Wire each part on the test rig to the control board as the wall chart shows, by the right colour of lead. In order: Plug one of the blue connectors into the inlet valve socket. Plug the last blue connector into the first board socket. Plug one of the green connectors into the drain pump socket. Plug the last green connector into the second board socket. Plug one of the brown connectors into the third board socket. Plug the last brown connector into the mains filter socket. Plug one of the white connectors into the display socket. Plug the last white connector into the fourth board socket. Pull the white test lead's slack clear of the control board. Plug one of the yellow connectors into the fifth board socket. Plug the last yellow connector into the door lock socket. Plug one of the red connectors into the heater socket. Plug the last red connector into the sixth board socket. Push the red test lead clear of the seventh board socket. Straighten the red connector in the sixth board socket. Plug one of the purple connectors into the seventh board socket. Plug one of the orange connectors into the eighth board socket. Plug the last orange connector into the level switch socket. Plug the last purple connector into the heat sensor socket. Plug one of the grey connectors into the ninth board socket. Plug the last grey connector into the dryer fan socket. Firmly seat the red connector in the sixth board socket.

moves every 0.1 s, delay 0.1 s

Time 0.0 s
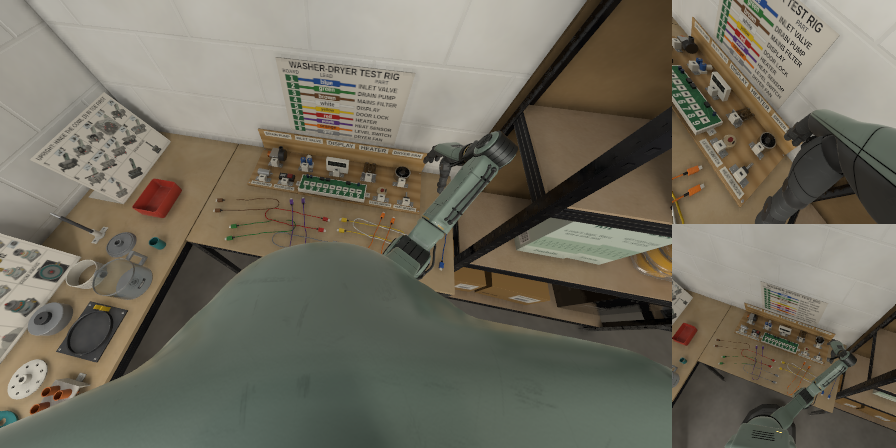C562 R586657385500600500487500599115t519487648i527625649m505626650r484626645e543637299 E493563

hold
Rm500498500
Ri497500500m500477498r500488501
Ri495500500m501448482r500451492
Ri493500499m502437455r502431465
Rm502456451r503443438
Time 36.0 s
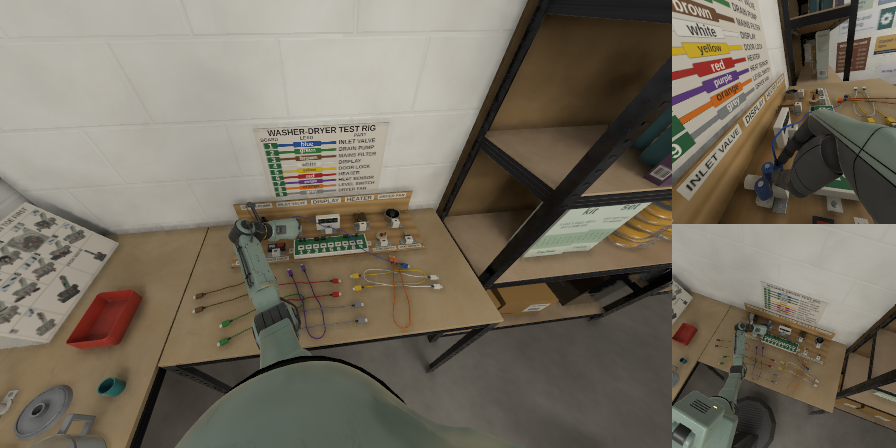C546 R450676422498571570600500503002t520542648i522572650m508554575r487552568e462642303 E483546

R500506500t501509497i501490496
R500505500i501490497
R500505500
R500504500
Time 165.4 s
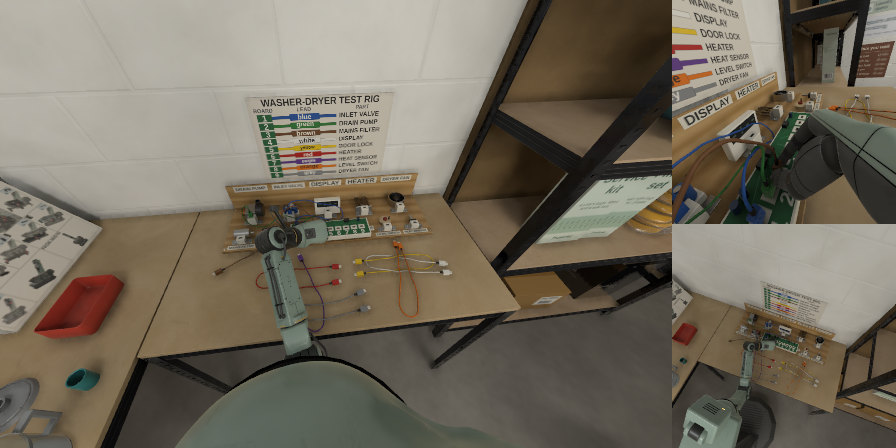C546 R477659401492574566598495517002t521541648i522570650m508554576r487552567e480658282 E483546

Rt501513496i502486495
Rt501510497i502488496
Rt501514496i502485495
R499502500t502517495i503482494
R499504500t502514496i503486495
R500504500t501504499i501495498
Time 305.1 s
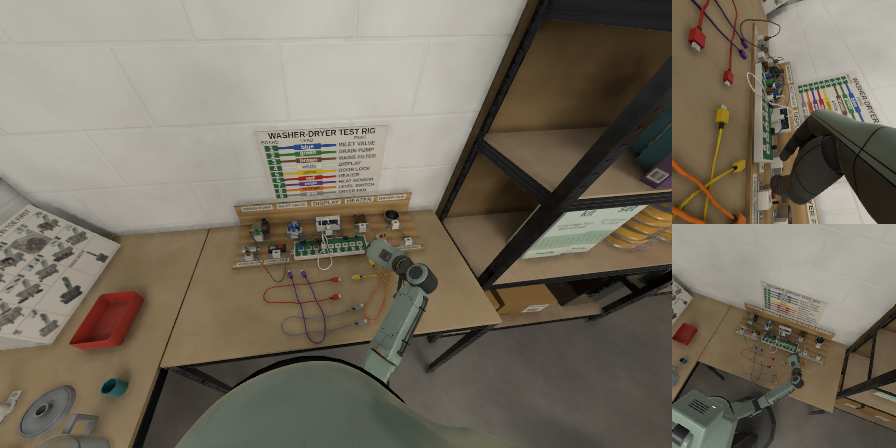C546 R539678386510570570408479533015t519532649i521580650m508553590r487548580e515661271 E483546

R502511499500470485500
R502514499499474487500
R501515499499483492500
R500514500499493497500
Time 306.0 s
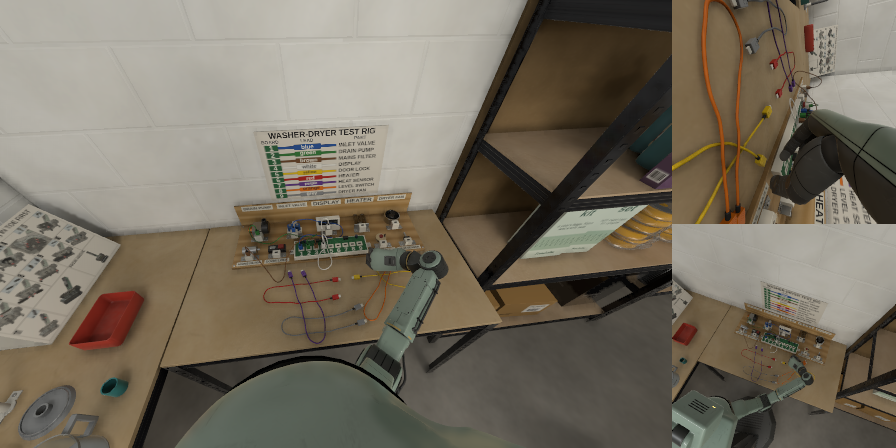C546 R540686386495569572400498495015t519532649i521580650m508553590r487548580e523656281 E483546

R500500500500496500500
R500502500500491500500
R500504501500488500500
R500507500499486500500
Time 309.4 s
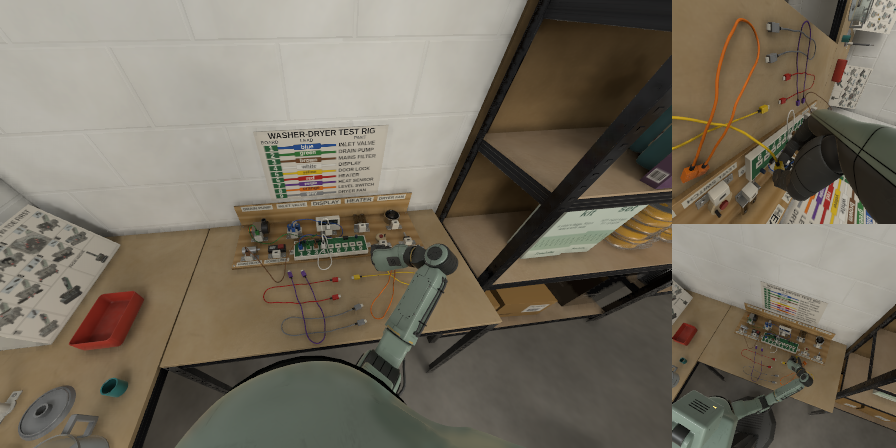C546 R541661380498548588407532480001t520542647i521571649m508554576r487552568e521658277 E483546

R507436485505516502500
R507436486503518506500
R506437488502520509500
R505440490501520512500
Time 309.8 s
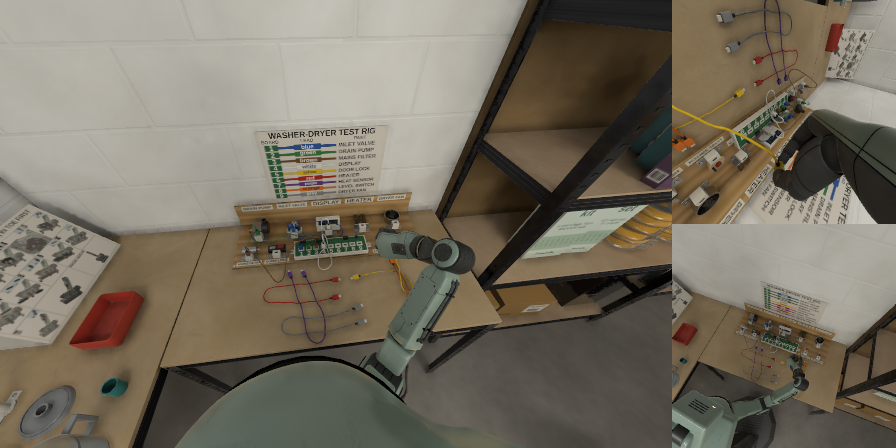C546 R544633373519545587404526508001t519542647i521571649m508554576r487552568e524657278 E483546

R504442492501519515500
R503445494501518517500
R503447496501517518500
R503449497501516520500
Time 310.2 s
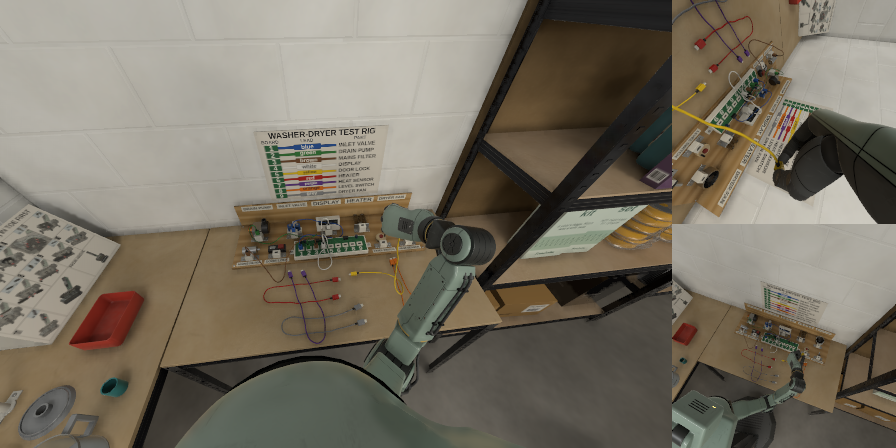C546 R546609370531551580406502535001t519542647i521571649m508554576r487552568e532650286 E483546

R502450498501515522500
R502451499501515522500
R502452500501514523500
R502453500501513525500
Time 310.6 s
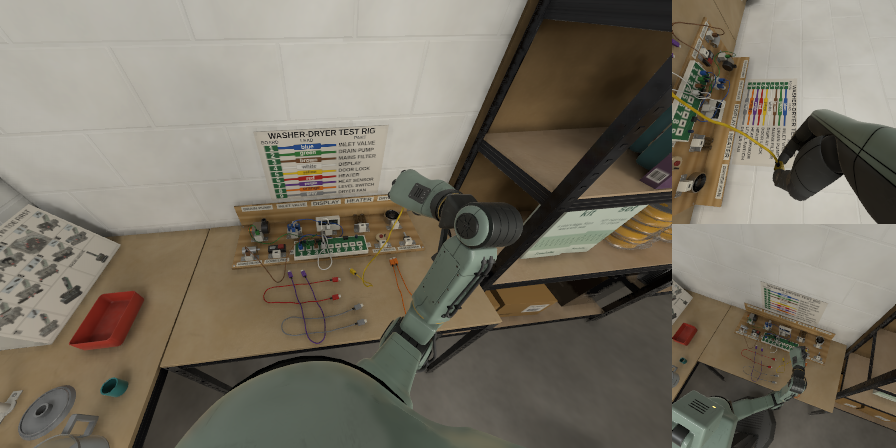C546 R547587369530561573421472555001t519542647i521571649m508554576r487552568e542640295 E483546

R502454500500512526500
R501455501500512526500
R501455501500512527500
R502455500500511528500
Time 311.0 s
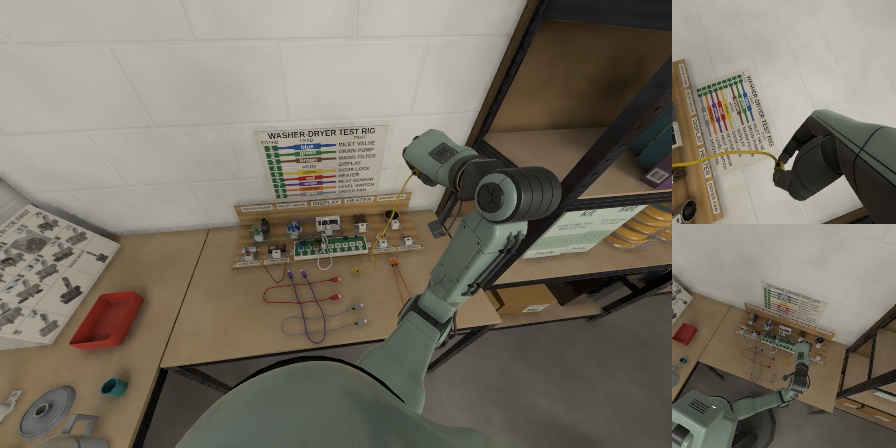C546 R547568369516571568450446568001t519542647i521571649m508554576r487552568e551626303 E483546

R503455500500511529500t504520493
R504455500500510530500
R506457500500510530500
R508459500500510530500
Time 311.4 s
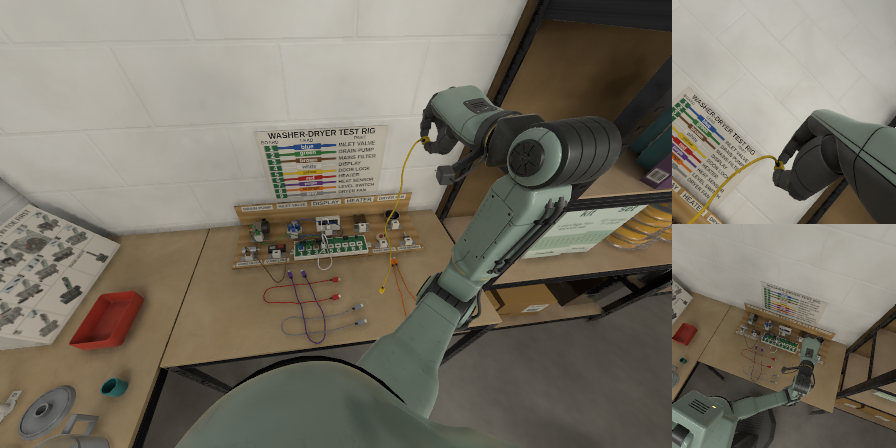C546 R548548369493574567489433574001t519542647i521571649m508554576r487552568e559612308 E483546

R513465499499510528500
R519473499499510525500
R521482499499509522500
R519489499498507518500t503518494i503482494
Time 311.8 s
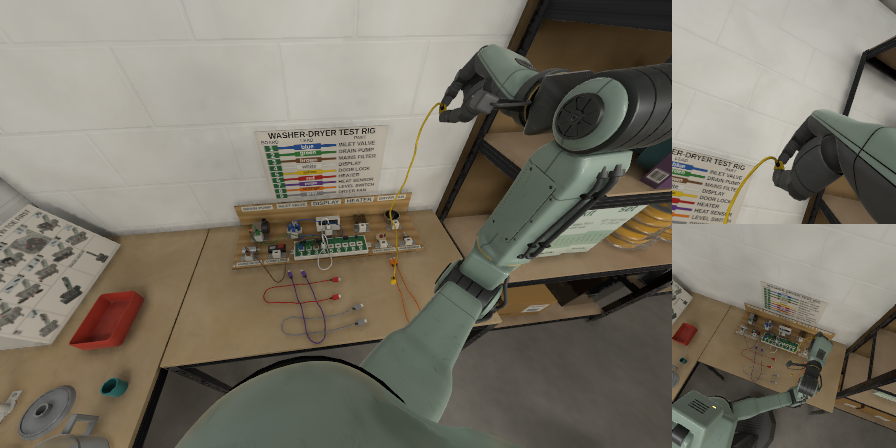C546 R555536369474569567526438574001t519542647i521571649m508554576r487552568e566602307 E483546

R511495500498504510500t503516495i502485495
R503499500500502503500t502508498i501492498m500501499r500500499
R499500500t502507498i501493498
R499500500
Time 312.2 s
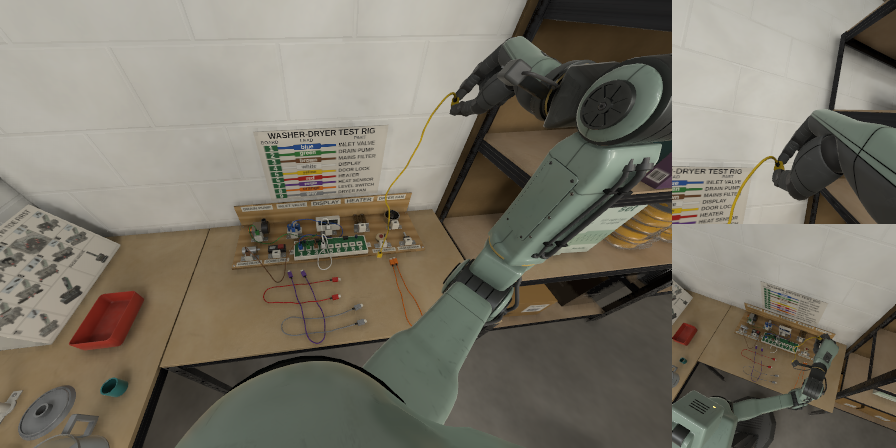C546 R558534369470567567534442574003t520541647i521572649m508555575r487552567e568601306 E483546

hold
hold
R510501500498503509500
R521503500497507518500
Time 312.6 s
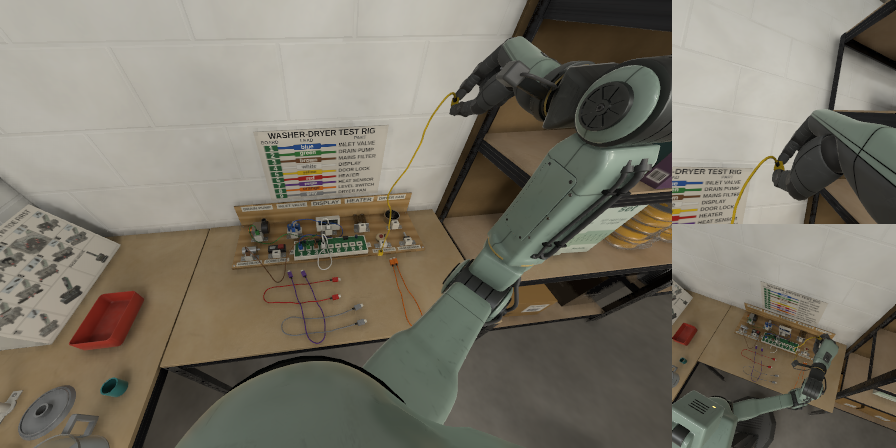C546 R559535369468567567539444574003t520541647i521572649m508555575r487552567e568601305 E483546

R530507498496509524500
R535511498495511529500
R538515498495512532500t502509498i501491497m500499501r500500501
R539518498495513533500
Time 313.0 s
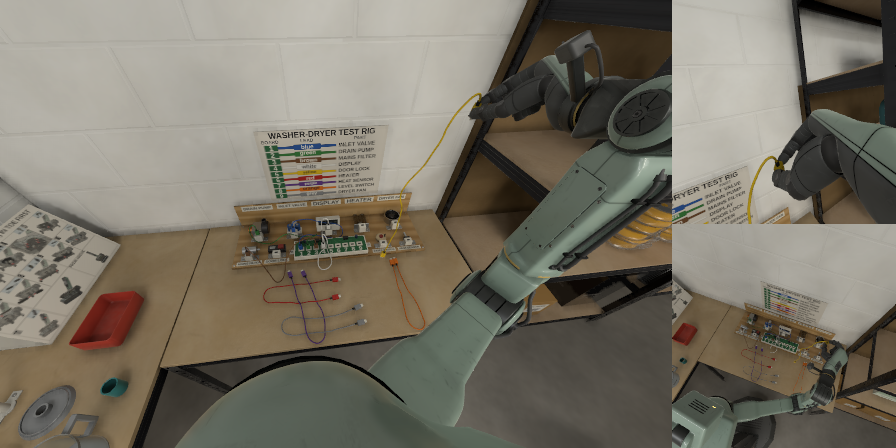C546 R573539368452554569568473568003t520541647i521572649m508554575r487552567e572604299 E483546

R540520498495514533500t502511497i502489497
R541522498495515533500t502514495i502487495
R544523497495515533500t503516494i503484494
R545523497495515532500t503518493i503482493
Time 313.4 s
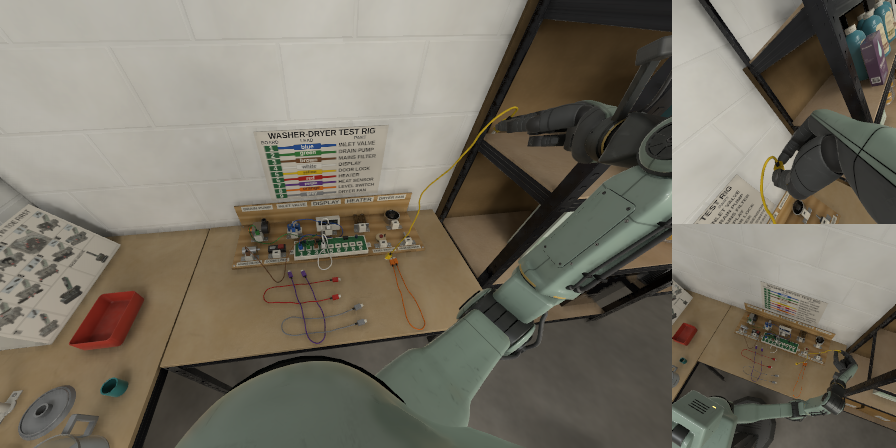C546 R592547368445533577584518552002t520542647i521571649m508554576r487552568e574608292 E483546

R544524497495514530500t503521492i504480492
R541526497495513527500t503520493
R533527498495511522500
R524528497496509518500
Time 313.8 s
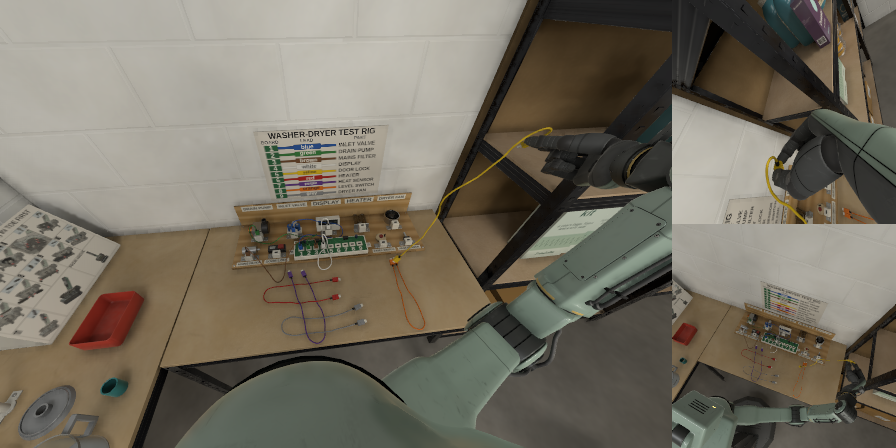C546 R610558367450516585576555534001t520542647i523571649m508554576r487552568e576610286 E483546

R509532497497507514500
R494537497498504510500t503517494i501482493
R479538497499502505500t501510497i500489496m500501499r500500499
R468538496500500502500t501507498i500492498
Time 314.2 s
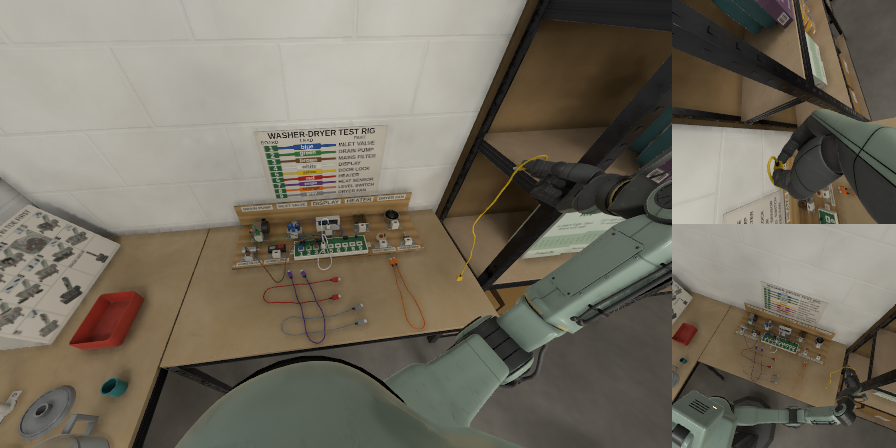C546 R609573366454511588568568527002t520542647i522571649m508554576r487552567e570621283 E483546

R461537495500498501500t501509498i501490498
R458535495500496500500t502512497i502488496m500500501
R454533495500495499500t502515496i503484495r500500501
R451533495500495499500t502518494i503481493
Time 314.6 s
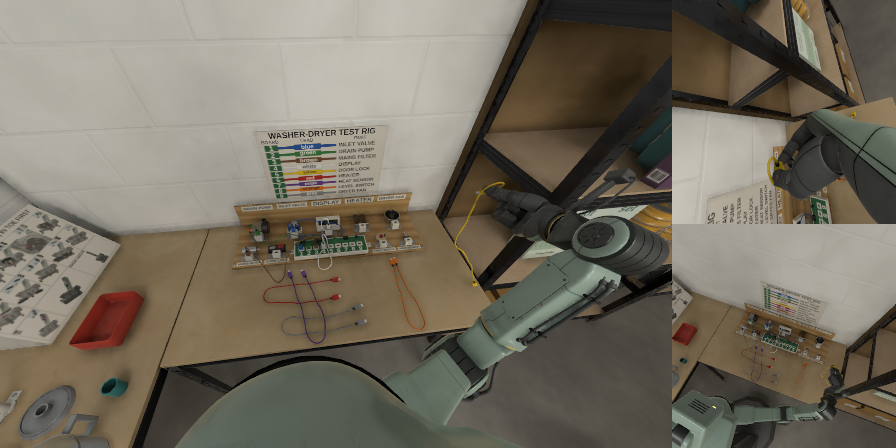C546 R590589363451511587567568530002t519542648i522571650m508555576r487552567e556638280 E483546

R448534494500496499500t503521493i503479492
R446535494500497499500t503523492i503477491
R445536496499500498500
R444536499498502497500t503520493i504480492
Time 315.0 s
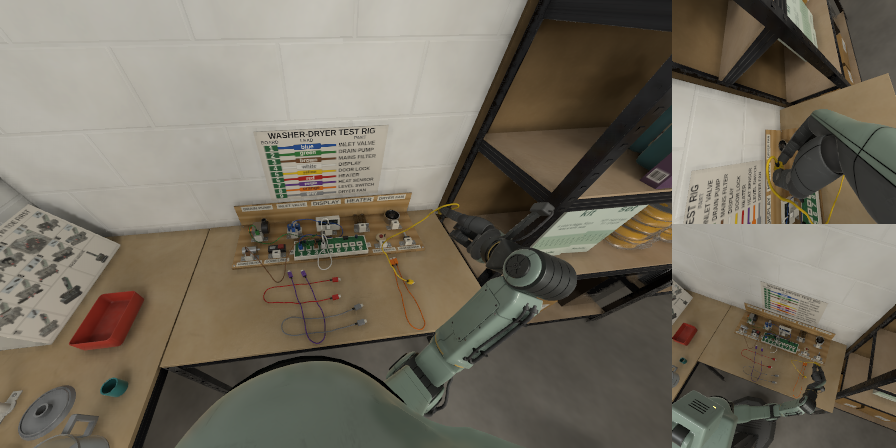C546 R567605361450512586568567530001t519543648i521571650m508555576r487552568e536654274 E483546

R447535505496504497500t503516495i503483494
R451535510495505496500t503517494i503482493r500500499
R454532511495504495500t503518494
R456529509495503494500t503520493i503479492
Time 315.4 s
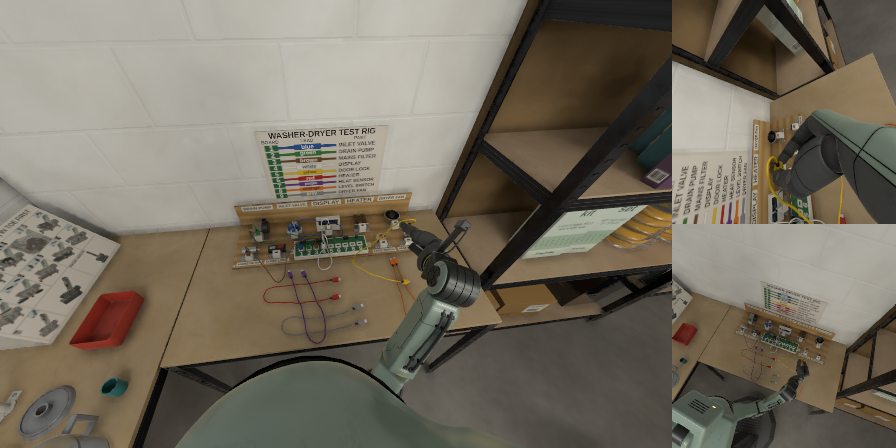C546 R545620364457521588574564521002t519542648i522571650m508555576r487552567e514662267 E483546

R458527507495503493500t503522492i504478491
R459525504495502493500t503516494i503483494
R459523501496501492500t503519493i503481493
R459523499496500491500t503513496i502486496m500500499
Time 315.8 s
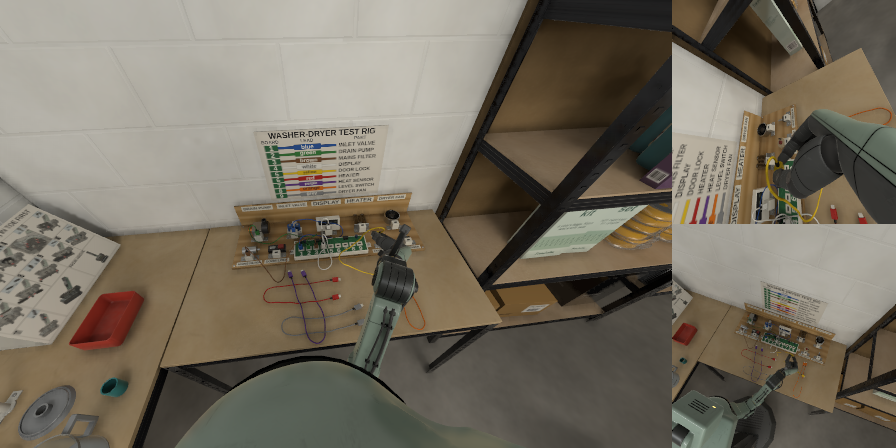C546 R527632366463532587582556514002t519542648i522571650m508555576r487552567e501666258 E483546

R459523498496499490500t502509497i501490497
R459523497496498489500
R461522497496497489500
R464520499496496490500m500500501
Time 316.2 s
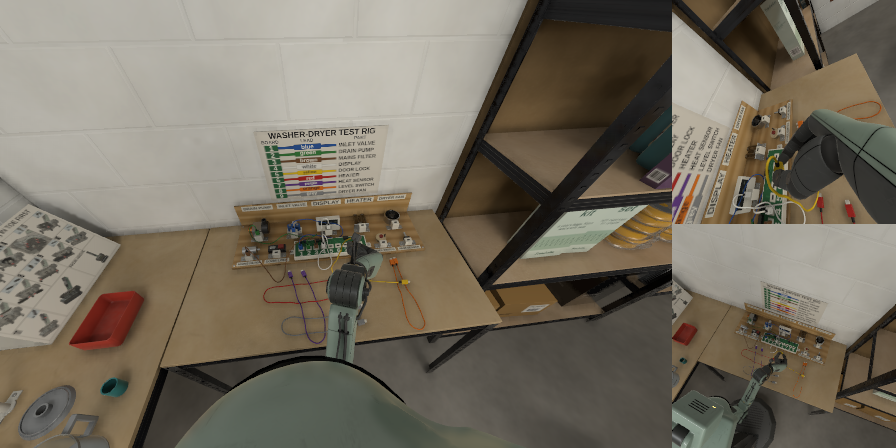C546 R510643365468543584590542513003t519541648i521571650m508555575r487552567e495667248 E483546

R470518501497496491500
R478515504498497492500
R484514513498498490500
R488516524498500487500
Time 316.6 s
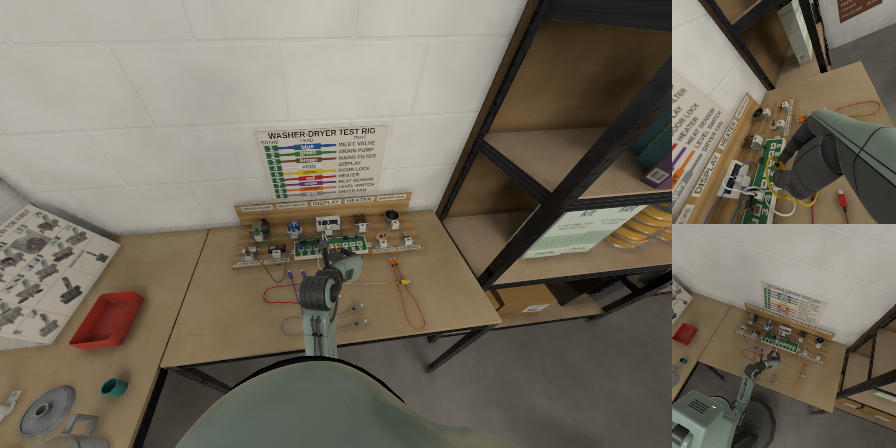C546 R499650367471551581595529515003t519541648i521571650m508554576r487552567e495667246 E483546

R489524534496502485500t502512497i502488496r500500501
R490533541493502485500t502514496i502486495
R492537541492501488500t503518495i503483494
R494537535491501492500t503520493i504481493
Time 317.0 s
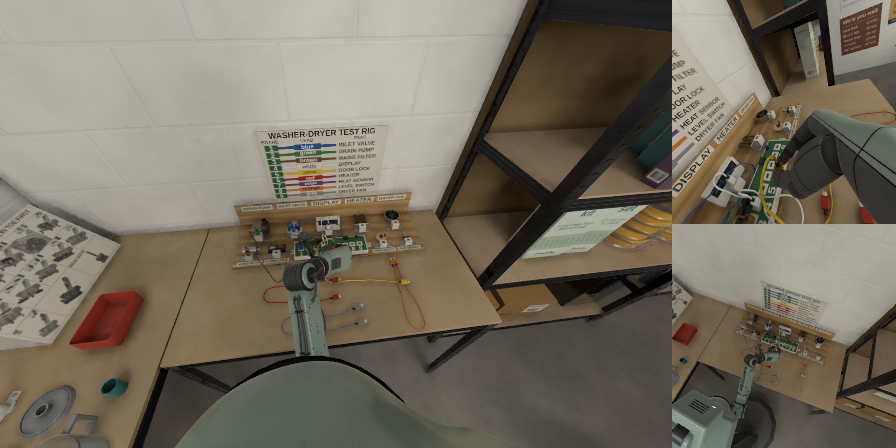C546 R495664384485563577599509511002t519542648i521571650m508555576r487552568e492666258 E483546

R496532526491501495500t503522492i504478491
R498524517493501498500t503523491i503477490
R499517510495500499500
R500512506497500500500i504477491
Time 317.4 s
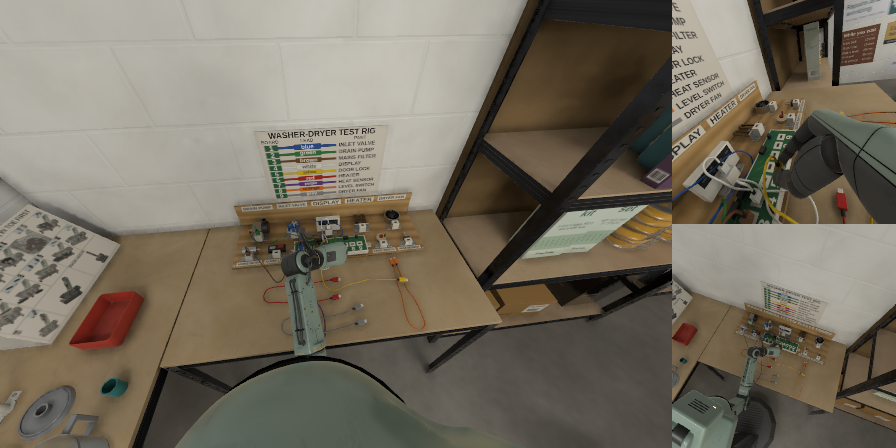C546 R494676392490571569599505510001t518542648i521571650m508555576r487552568e489664267 E483546

R500510505497500500500t504519494i504481493
R499510505497500499500t503511497i502488496m500500499r500500499
R499507504t502509497i501490497
R500503502499500500500
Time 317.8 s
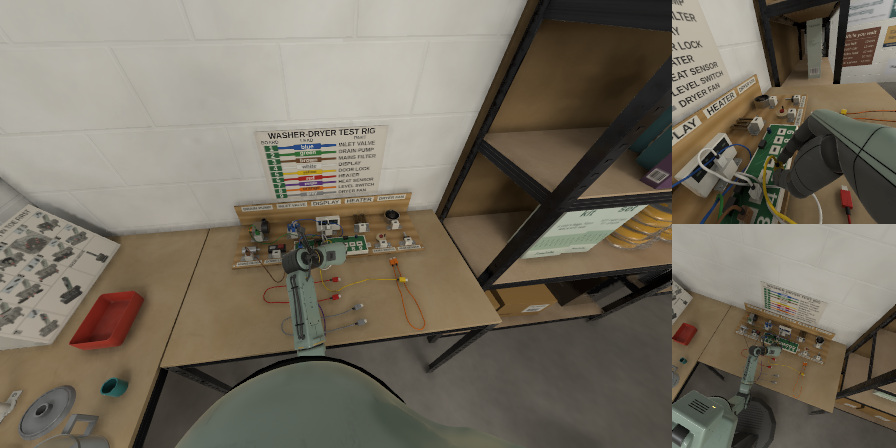C546 R494680394490574567599504510002t519542648i521571650m508555575r487552567e489664269 E483546

R500500500t502510497
hold
R500499500500501500500
hold
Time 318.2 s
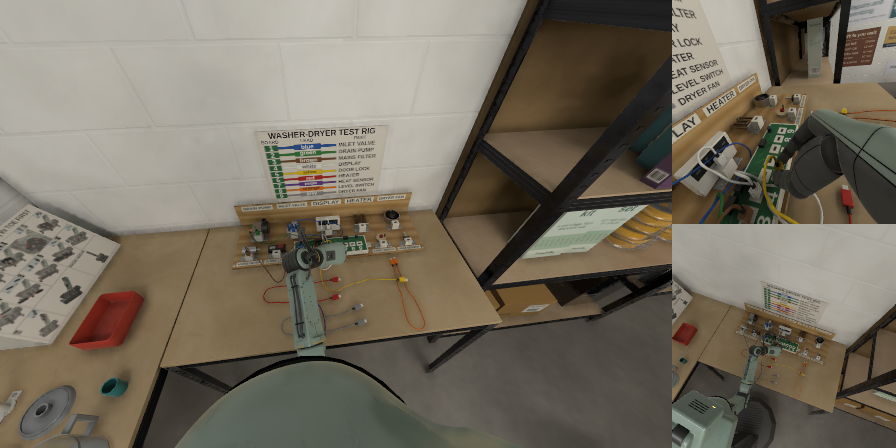C546 R494680394490574567599505509003t519541648i521571650m508555575r487552567e489663270 E483546

R500500500
hold
hold
R499500503
R499500509501501500500
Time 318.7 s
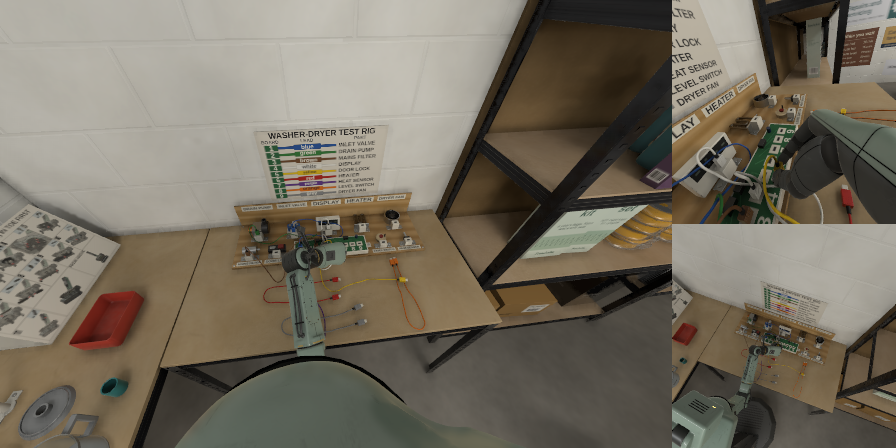C546 R494680395491574567600505509003t519541648i521571650m508555575r487552567e488663271 E483546

R498501513502502500500
R497502515503503500500
R498502514503503500500
R498503510503503500500
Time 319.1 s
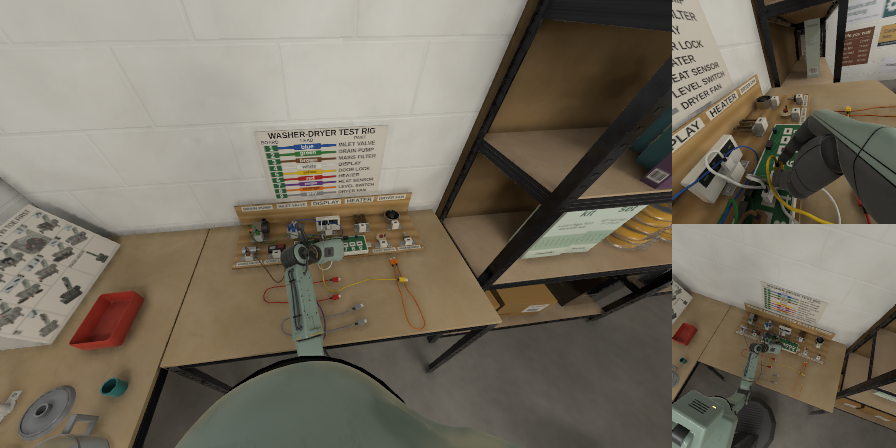C546 R493681401493571570600505505003t519541648i521571650m508555575r487552567e487662275 E483546

R499504507
R499504504
R500505501
R500505500
